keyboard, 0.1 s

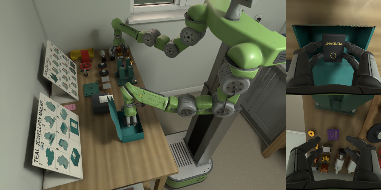R -155 923 1334, 3 100 -5, -90 0 -43, 65, tips 18 -41 147, 18 40 146, -18 40 146, -18 -40 146. L -42 955 694, 1 100 -1, 25 -1 -97, 50, tips 18 33 146, 18 -33 146, -18 -33 146, -18 33 146. Base. Camera 1893, 3 72 69, 100 -4 0

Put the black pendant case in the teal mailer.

R> f13 L> f17 x14
